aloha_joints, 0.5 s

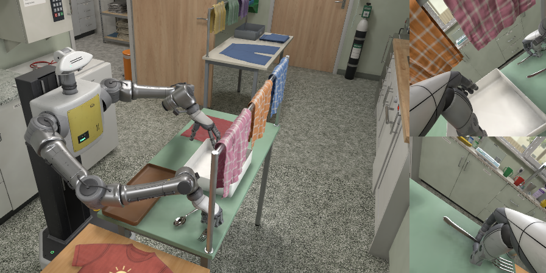R joints 66 35 -41 59 -136 69 -148, 831 -170 829, 0 0 -100, 100 -5 0, 0, tips 18 42 122, 19 62 123, 7 47 70, -11 45 63. L joints 72 50 -50 118 56 -98 73, 661 137 999, 0 0 -100, -100 0 0, 104, tips 9 10 133, 25 -112 135, 7 -113 135, -11 -113 131. Torso joints 598. Base. Camera 1171 -1131 1847, -32 80 -51, 92 39 4
[1.249, 0.875, -0.867, 2.056, 0.973, -1.704, 1.267, 1.00, 0.009, 0.010, 0.133, 0.025, -0.112, 0.135, 0.007, -0.113, 0.135, -0.011, -0.113, 0.131, 1.161, 0.608, -0.717, 1.027, -2.375, 1.213, -2.580, 0.00, 0.018, 0.042, 0.122, 0.019, 0.062, 0.123, 0.007, 0.047, 0.070, -0.011, 0.045, 0.063, 0.598, 0.000, 0.000, 0.000]

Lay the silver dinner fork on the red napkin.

[1.250, 0.875, -0.867, 2.056, 0.973, -1.704, 1.267, 1.00, 0.009, 0.010, 0.133, 0.025, -0.112, 0.135, 0.007, -0.113, 0.135, -0.011, -0.113, 0.131, 1.181, 0.613, -0.698, 1.033, -2.371, 1.247, -2.590, 0.00, 0.018, 0.048, 0.120, 0.020, 0.057, 0.121, 0.007, 0.048, 0.069, -0.011, 0.046, 0.062, 0.598, 0.000, 0.000, 0.000]
